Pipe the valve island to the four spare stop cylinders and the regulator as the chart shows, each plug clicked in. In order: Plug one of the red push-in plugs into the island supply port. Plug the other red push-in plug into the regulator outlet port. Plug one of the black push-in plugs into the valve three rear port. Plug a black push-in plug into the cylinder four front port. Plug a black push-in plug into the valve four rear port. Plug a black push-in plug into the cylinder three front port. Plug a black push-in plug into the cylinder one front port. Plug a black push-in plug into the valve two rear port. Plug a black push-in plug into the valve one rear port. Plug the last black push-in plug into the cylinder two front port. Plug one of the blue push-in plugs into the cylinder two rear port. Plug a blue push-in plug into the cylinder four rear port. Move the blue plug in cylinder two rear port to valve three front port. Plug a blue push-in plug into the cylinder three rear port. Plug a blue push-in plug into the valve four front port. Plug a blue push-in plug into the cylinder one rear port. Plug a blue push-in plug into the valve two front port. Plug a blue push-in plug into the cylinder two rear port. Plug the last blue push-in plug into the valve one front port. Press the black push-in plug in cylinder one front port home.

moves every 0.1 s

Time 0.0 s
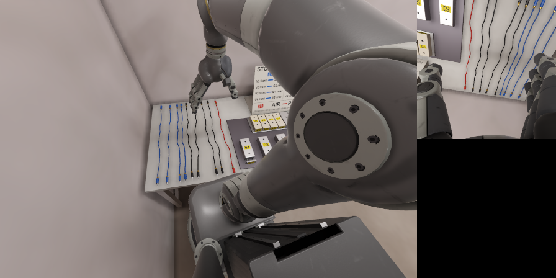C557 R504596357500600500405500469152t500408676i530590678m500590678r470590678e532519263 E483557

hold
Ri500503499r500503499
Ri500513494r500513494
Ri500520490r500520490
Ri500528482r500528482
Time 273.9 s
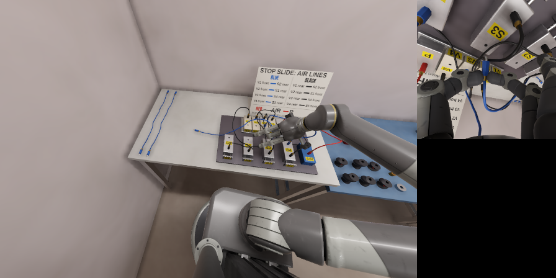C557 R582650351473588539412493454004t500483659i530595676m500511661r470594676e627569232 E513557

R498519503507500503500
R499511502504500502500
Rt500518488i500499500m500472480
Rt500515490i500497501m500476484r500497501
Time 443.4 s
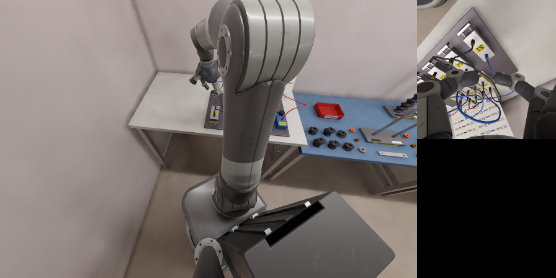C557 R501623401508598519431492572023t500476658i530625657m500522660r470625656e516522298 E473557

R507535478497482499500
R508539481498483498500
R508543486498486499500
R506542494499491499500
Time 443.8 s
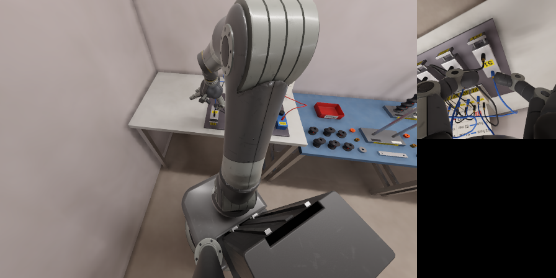C557 R504641394505598517416495554023t500476658i530625657m500522660r470625656e517522298 E473557

R504538501
R502530503500500500500
R501521502
R501511501
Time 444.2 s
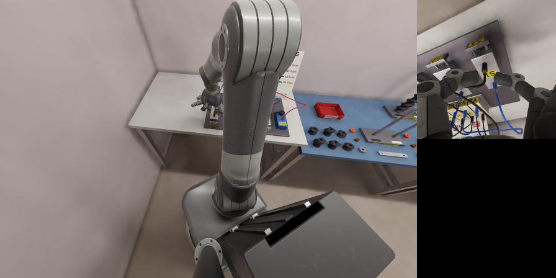C557 R505653394506598517415496553023t500476658i530625657m500522660r470625656e516524305 E473557

hold
R500500500
hold
hold
R502504503
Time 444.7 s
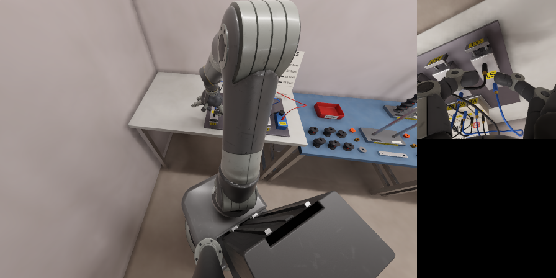C557 R505653395505598517415495553023t500476658i530625657m500522660r470625656e516525306 E473557

R504509506e505504510
R505512507
R504513507
R502510505
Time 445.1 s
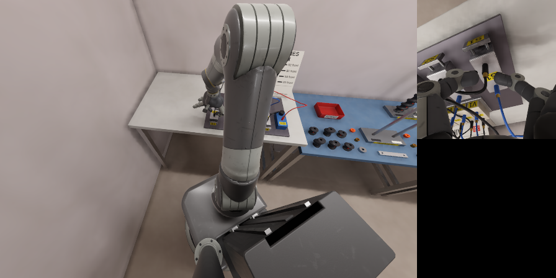C557 R506659398505598517415496553023t500476658i530625657m500522660r470625656e518527311 E473557

R502508503
R501504501500501500500
R500501500
hold
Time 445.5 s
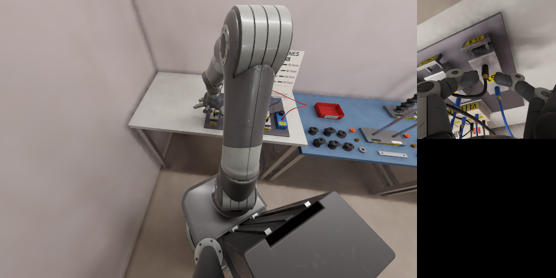C557 R507660398506598517416496553023t500476658i530625657m500522660r470625656e518527313 E473557

Rt500502500m500497500
Rt500504500m500495500
Rm500495500
Rt500504500m500495500
Rt500503500m500495500
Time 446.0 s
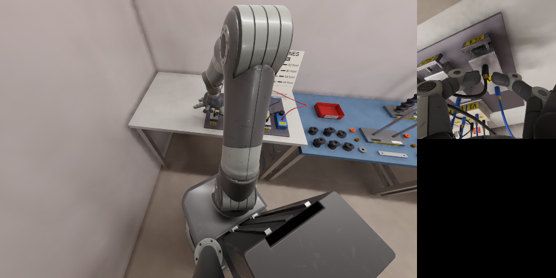C557 R507660398506598517416496553015t500479658i530625657m500517660r470625656e518527313 E473557

Rt500503500m500495500
Rt500504500m500495500
Rt500504500m500495500
Rt500504500m500495500
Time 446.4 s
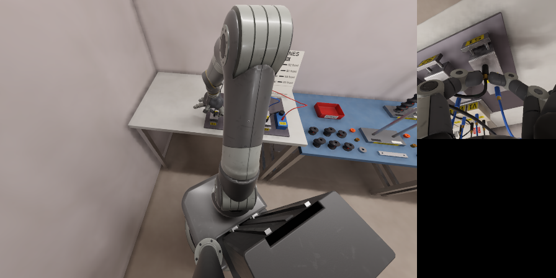C557 R507660398506598517416496553006t500483658i530625657m500512661r470625656e518527313 E473557

Rt500500499m500499499
Rt500505496i500497503m500490494r500496503
Rt500512492i500493506m500480487r500493506
Rt500517489m500473480r500493506
Ri500492506r500492506
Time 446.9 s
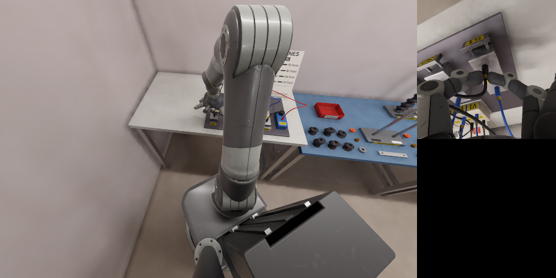C557 R507660398506598517416496553005t500483658i530619662m500511660r470620661e518527313 E473557

Rt500518489i500492506m500472480r500492506
R500501500i500492506r500492506
R500503500i500492505r500492505
R500504500t500519488i500492505m500471479r500492505
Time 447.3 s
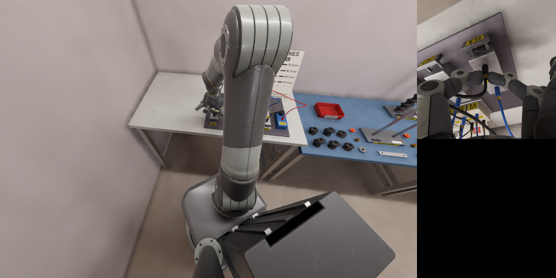C557 R507660398506598517416496553005t500483658i530611668m500511661r470610668e517527313 E473557

R500505500i500492505r500492505
R500506500i500492505r500492505
R500507500i500492504r500492505
hold
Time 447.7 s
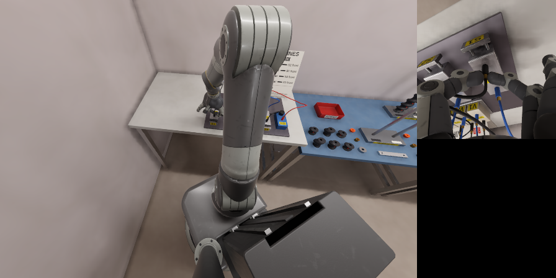C557 R507660399506598517416496553005t500483658i530601674m500512660r470601674e517528314 E473557

hold
R500507500i500496502r500499500
R500508500
hold
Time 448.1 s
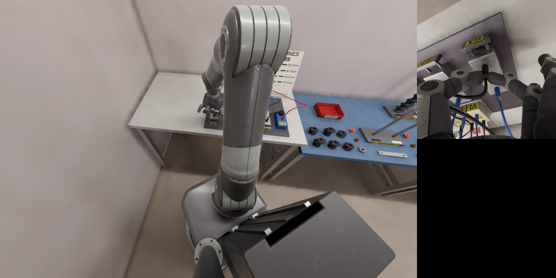C557 R507660399506598517416495553005t500483658i530596676m500512660r470597675e517528314 E473557

Rr500498500
hold
Rr500497501
R500501501500500500500
hold
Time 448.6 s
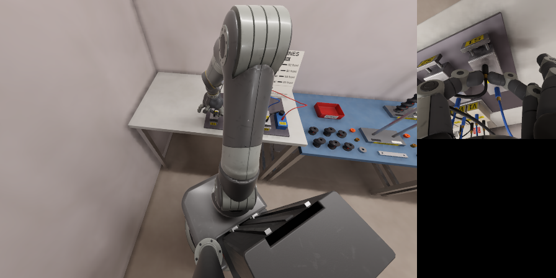C557 R507660398506598517416496554005t500483658i530595677m500511661r470595676e517527313 E473557

R500501501
hold
R500500500
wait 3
Rt500518489m500472480
Rt500509495m500485492
Rt500499500m500499500
Rt500498500m500501500
Rt500497500m500503500
Rt500496500m500505500
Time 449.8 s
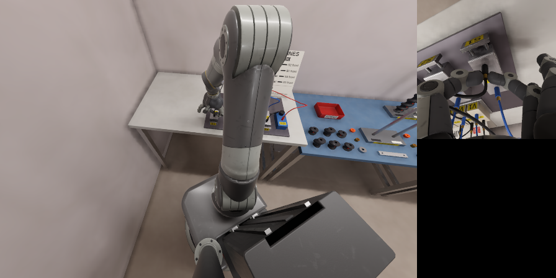C557 R507660398506598517416496553007t500482658i530595677m500512661r470594676e517527313 E473557

Rt500496500
Rt500499500i500512493m500504500r500513494
Rt500502499i500517491m500501499r500517491
R500498499t500496499i500521487m500506499r500517490
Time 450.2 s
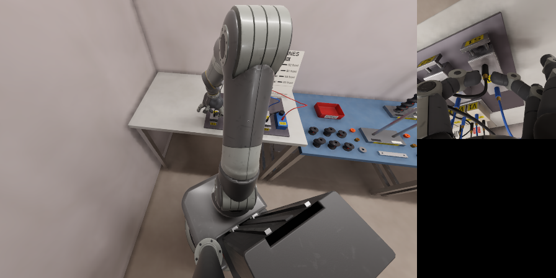C557 R507660398506598517416495553014t500480658i530603672m500517661r470604672e517527313 E473557

R500495498i500516489r500516489
R499484496i500513490r500514489
R498470495t500498500i500509493r500511491
R498459493i500506495
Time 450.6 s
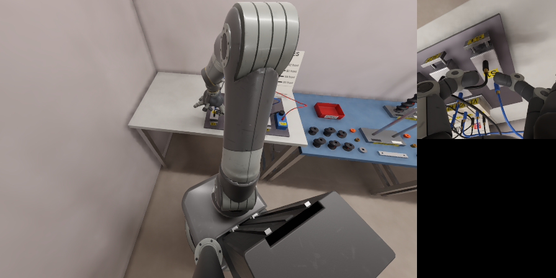C557 R506653397506598518416495553023t500476658i530622660m500522660r470621660e518525307 E473557

R498454492
R496453493r500502499
R494453493499500500500i500501499
R491453493
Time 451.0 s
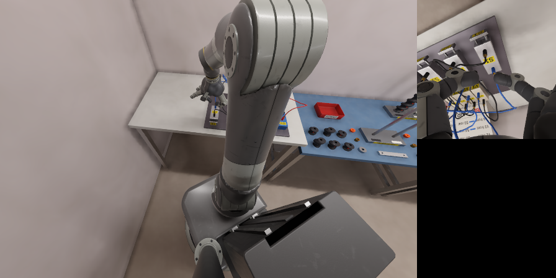C557 R505633393505598518415495553023t500476658i530624657m500522660r470625656e518521294 E473557

R488454493
R485454494499500500500
R484455495t500499500m500501500
R483455495t500492500m500509500
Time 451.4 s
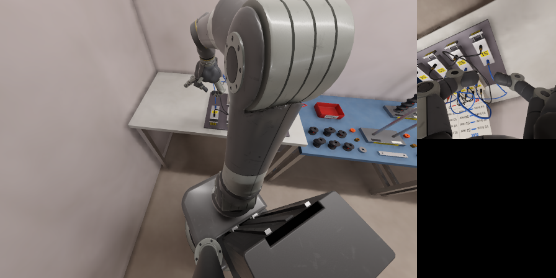C557 R499612391505598518415495553023t500476658i530624657m500522660r470625657e518519285 E473557

R483455495
R484458495m500507500
R487464496
R490472497
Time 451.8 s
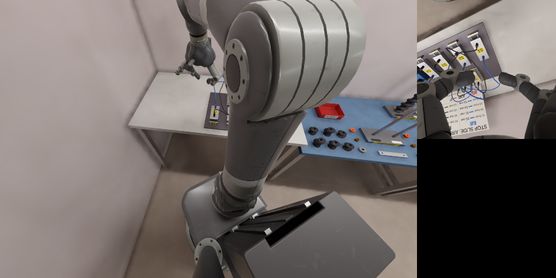C557 R492594388505598518415495553039t500468657i530624657m500530660r470625657e517519282 E473557

R492480497
R496488499
R498495500
hold
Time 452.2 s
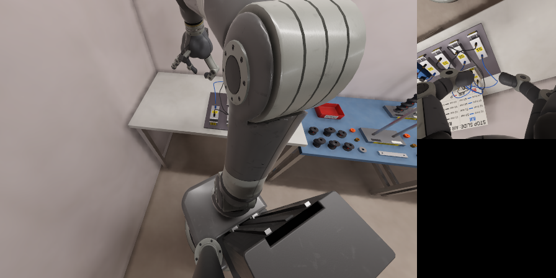C557 R490588388505598517415495553040t500468657i530624657m500531660r470625657e517519282 E473557

hold
hold
hold
hold
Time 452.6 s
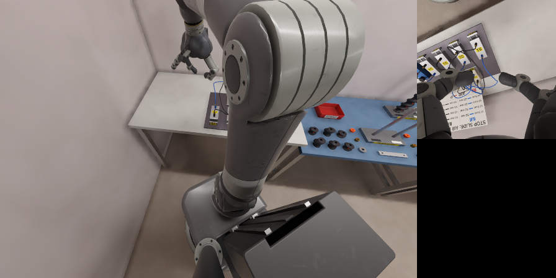C557 R489588388505598517415495553040t500468657i530624657m500531660r470625657e517519282 E473557

hold
hold
hold
hold
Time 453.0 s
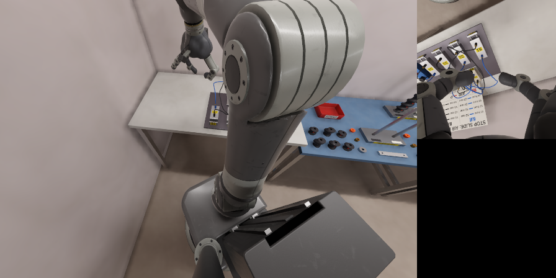C557 R489588388505598517415495553040t500468657i530624657m500531660r470625657e517519282 E473557

done
